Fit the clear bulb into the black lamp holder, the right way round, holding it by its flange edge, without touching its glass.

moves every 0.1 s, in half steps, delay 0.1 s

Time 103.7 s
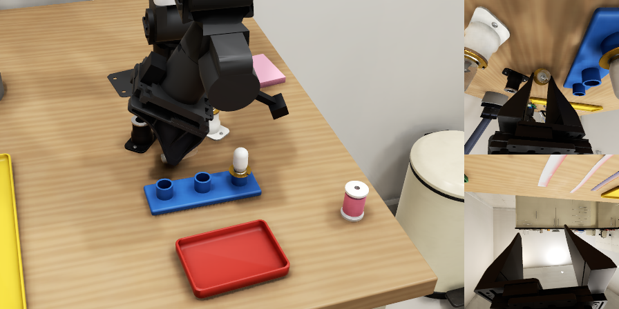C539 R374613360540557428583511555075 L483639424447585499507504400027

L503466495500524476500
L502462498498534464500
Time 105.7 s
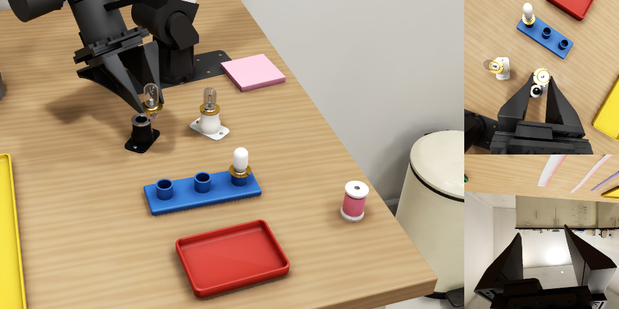C539 R374613360540557428583511555075 L477625430535584459423501436027

hold
hold
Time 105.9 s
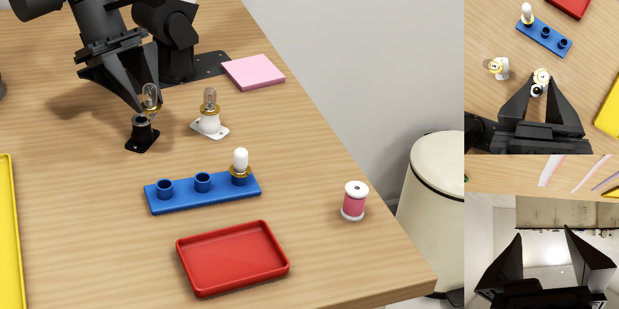C539 R374613360540557428583511555075 L477626430535584458423501437027

L493512519498500498500
L488520530
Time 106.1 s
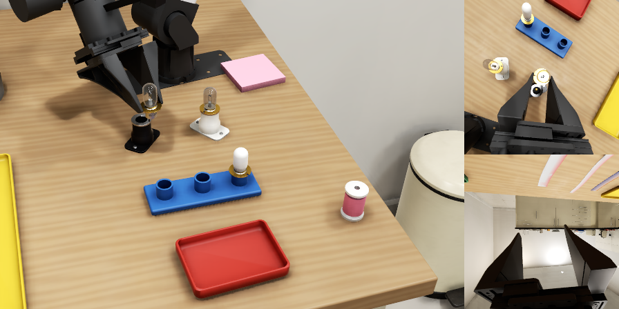C539 R374613360540557428583511555075 L477626431535584458423501437027

L492518526
hold
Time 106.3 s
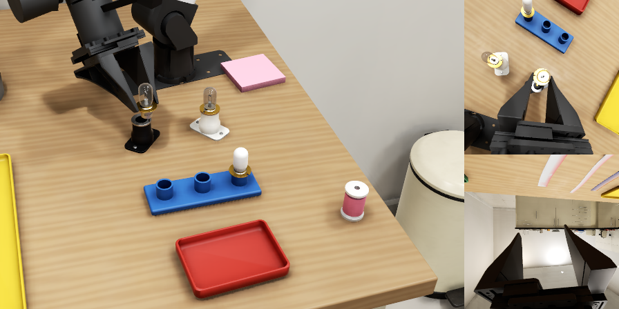C539 R374613360540557428583511555075 L475628434535584458422500437027

L503504506
hold
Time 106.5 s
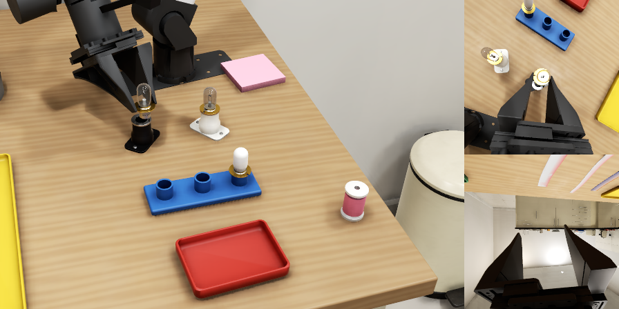C539 R374613360540557428583511555075 L475628434535584457423500437027

L505502503499498496500
L501502504500484500500
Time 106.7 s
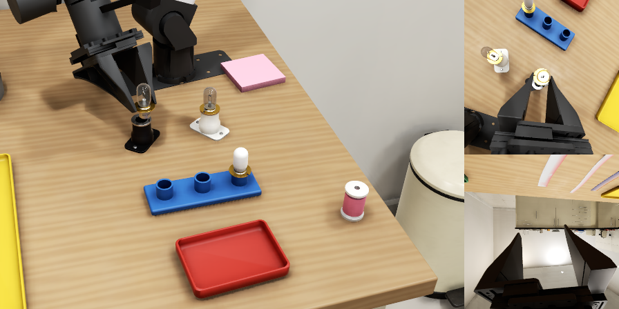C539 R374613360540557428583511555075 L475628434535584457423500437027

L495500507500468502500
L489498508500456502500
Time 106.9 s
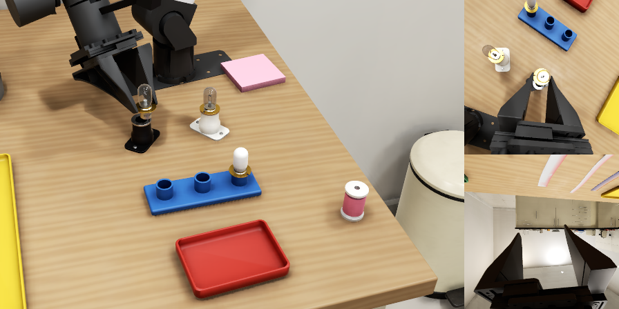C539 R374613360540557428583511555075 L475629435537584459426500433027

L487498510498452502500
L487500510498458500500
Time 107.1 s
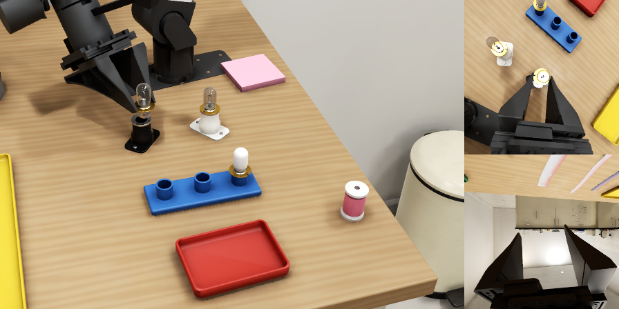C539 R374613360540557428583511555075 L475629436542584465435500424027

L491502509498468500500
L495502507500480500500
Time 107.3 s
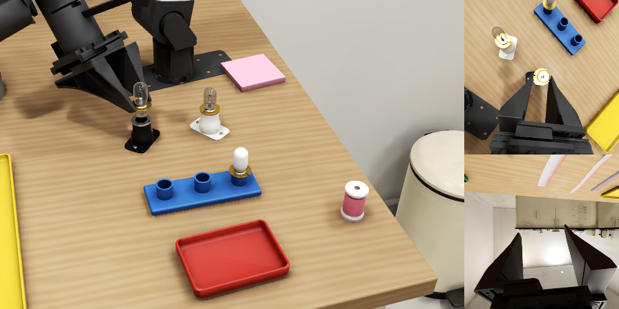C539 R374613360540557428583511555075 L474629436546583469445499416027

hold
hold
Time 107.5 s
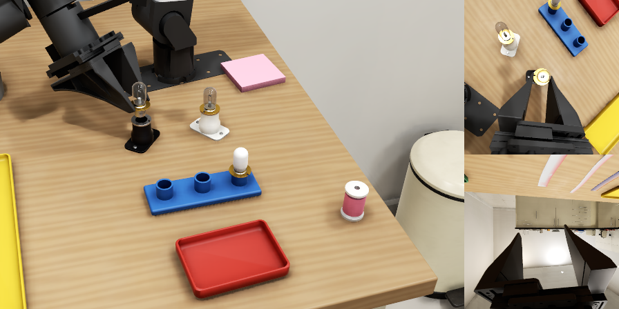C539 R374613360540557428583511555075 L474629437547583471449499414027

L496498501
L498500500
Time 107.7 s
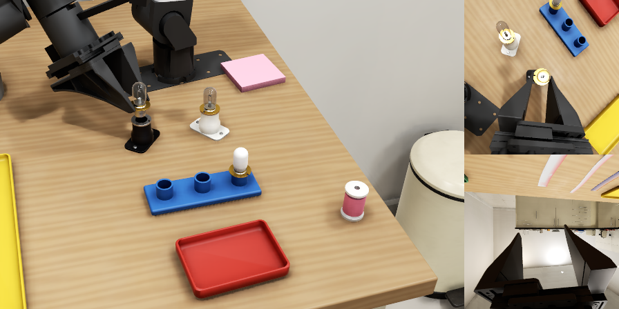C539 R374613360540557428583511555075 L474629437547583471450499414027

L503508504504498497500
L505516505505500495500
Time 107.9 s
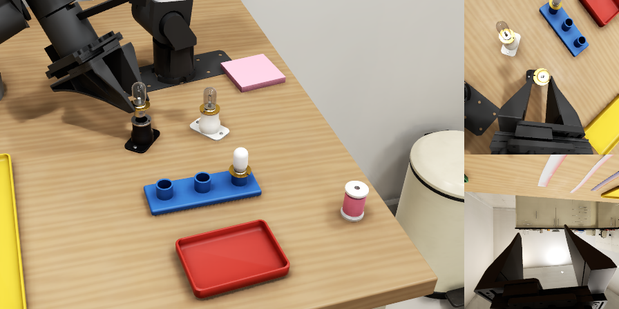C539 R374613360540557428583511555075 L474629437548583472450499414027

L507520507
L507520507
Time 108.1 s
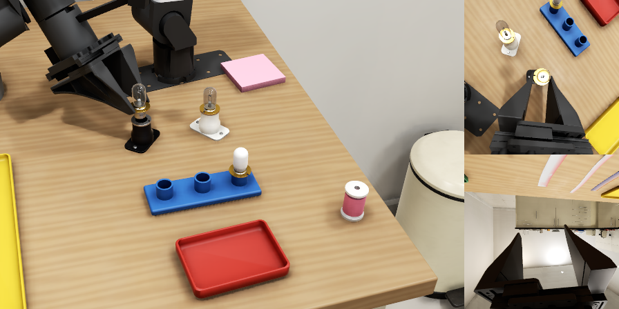C539 R374613360540557428583511555075 L474630437549583472450501414027

L505518505
L503516504
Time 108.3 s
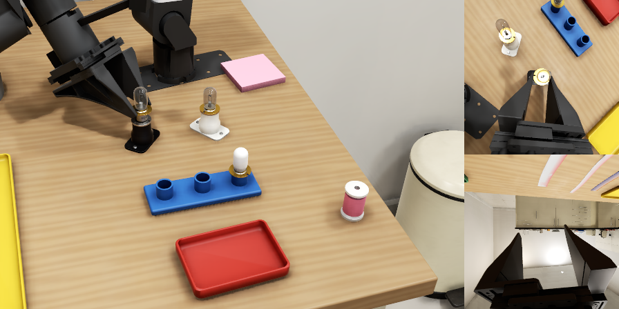C539 R374613360540557428583511555075 L474631437549583472449501414027

L503520506504498499500
L501522506504498501500
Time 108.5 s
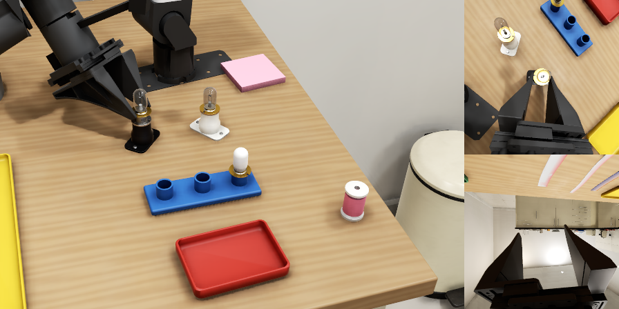C539 R374613360540557428583511555075 L474632437549583472450501414027

L499526506505498503500
L495526509505498505500
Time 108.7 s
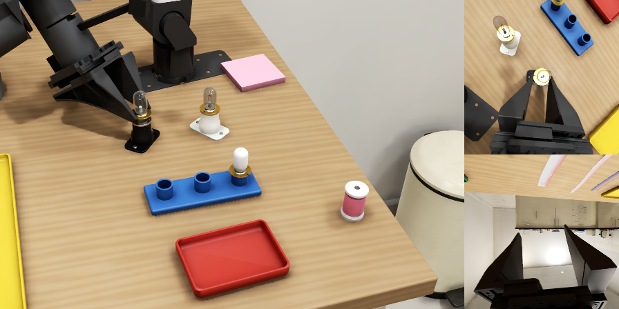C539 R374613360540557428583511555075 L474633437549583472450501414027

L493526509507498507500
L489528510507496509500
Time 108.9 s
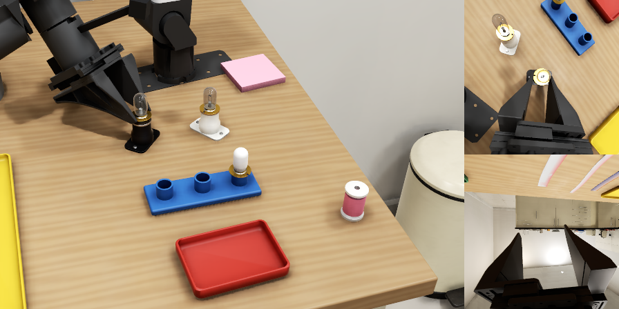C539 R374613360540557428583511555075 L474634437549583472450501414027

hold
hold
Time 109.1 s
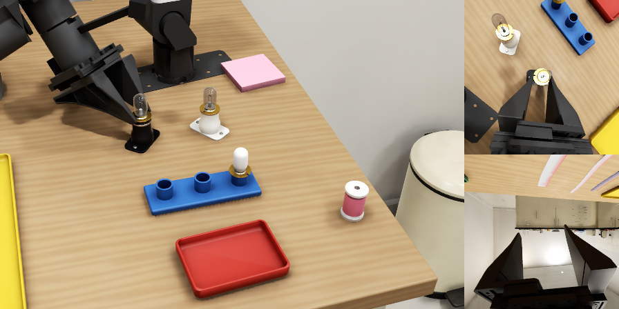C539 R374613360540557428583511555075 L474634437549583473450501414027

hold
L497512505503498506525
L500500500500500502500
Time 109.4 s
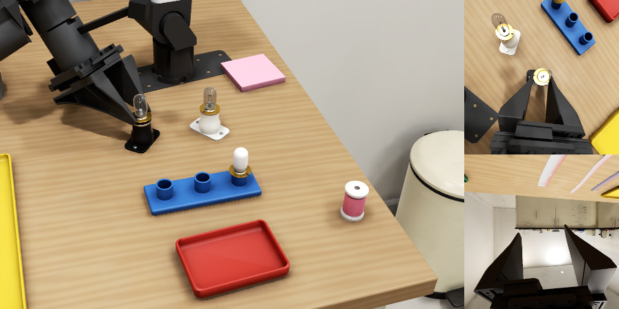C539 R374613360540557428583511555075 L474634437549583473450501414027

L500498498498500500500
L500500498498498500500
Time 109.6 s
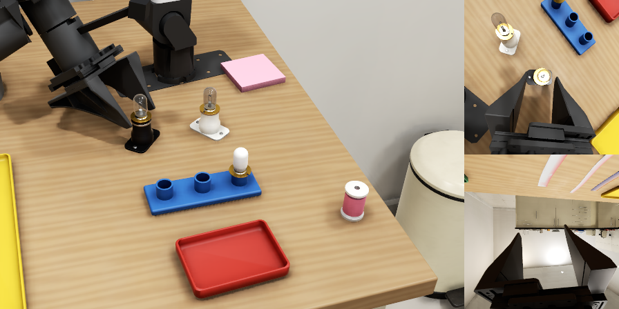C539 R374613360540557428583511555075 L474634437549583473450501414052

L500500498500488502500
L498500498500474502500
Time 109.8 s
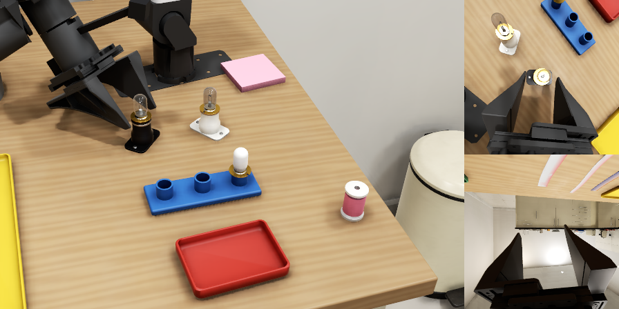C539 R374613360540557428583511555075 L474634437549582472450501414052

L496498499500454502500
L494498501500438502500
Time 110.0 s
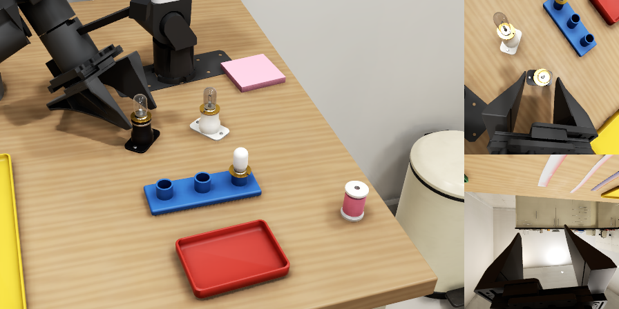C539 R374613360540557428583511555075 L474634437551583475454501411052

L494498501500426502500
L496498503500418502500
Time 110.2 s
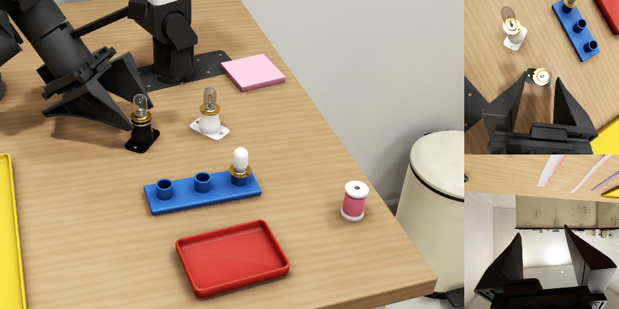C539 R374613360540557428583511555075 L474634437553583483469501405052

L496498503500416502500
L496498503500414502500
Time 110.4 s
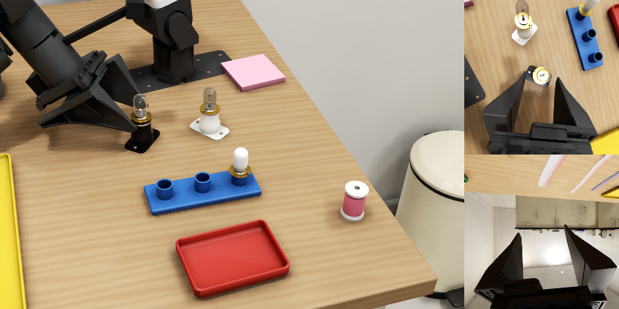C539 R374613360540557428583511555075 L473634437555583496492500400052

L496498501500414502500
L496498501500416502500
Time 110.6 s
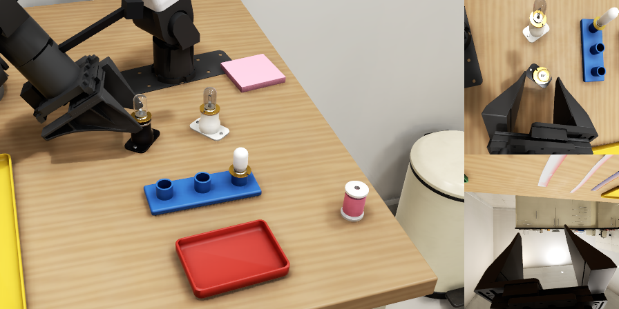C539 R374613360540557428583511555075 L473634437554584509517500401052

L496498499500420502500
L496498499500426502500
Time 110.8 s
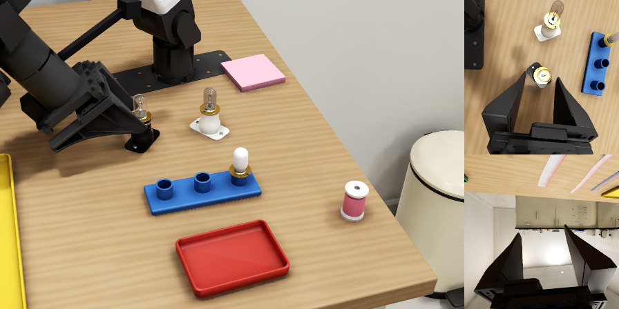C539 R374613360540557428583511555075 L473634437549584522541500409052

L496498499500436502500
L498498498500448502500
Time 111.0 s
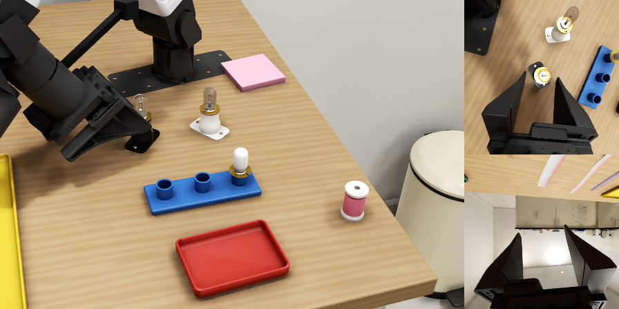C539 R374613360540557428583511555075 L473633437543585532560500420052

L498498500502462502500
L498498500502474500500
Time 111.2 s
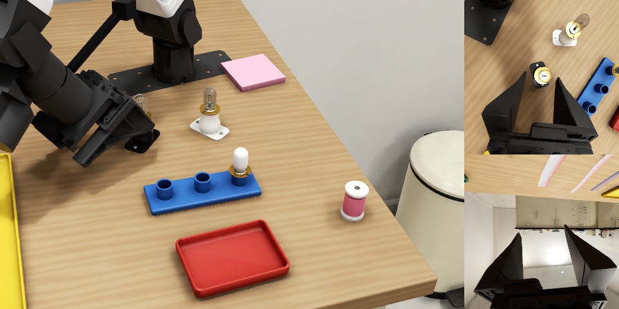C539 R374613360540557428583511555075 L472633437537585538572500430052

hold
hold
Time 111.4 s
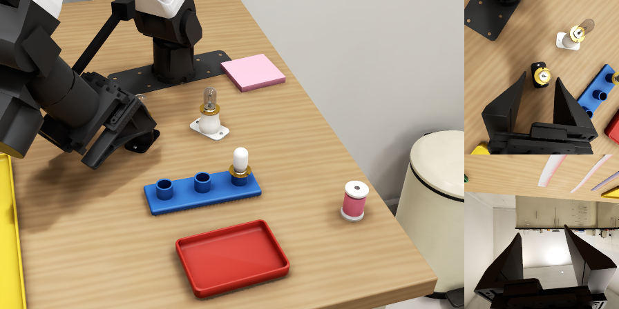C539 R374613360540557428583511555075 L472633437533585541577501437052

L500496498501494504500
L501494496501494508500
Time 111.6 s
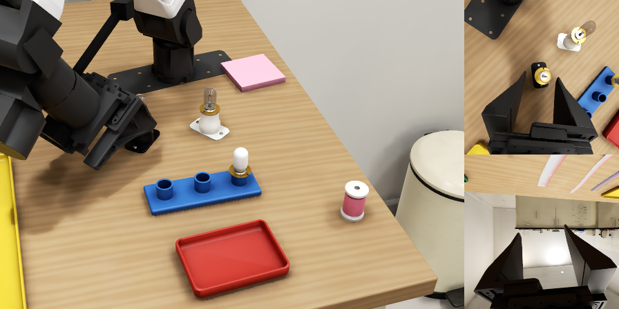C539 R374613360540557428583511555075 L472633437533585541578500438052

L501494496
L499494496501498506500
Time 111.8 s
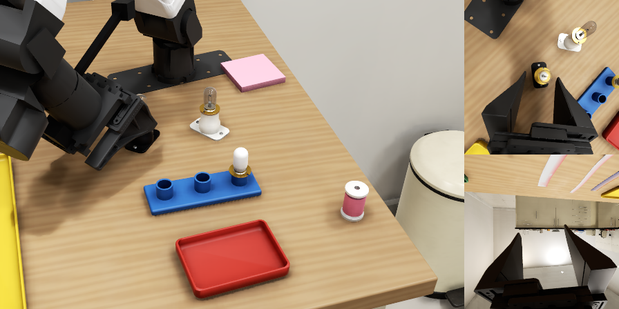C539 R374613360540557428583511555075 L472633437531585542579502439052

hold
hold
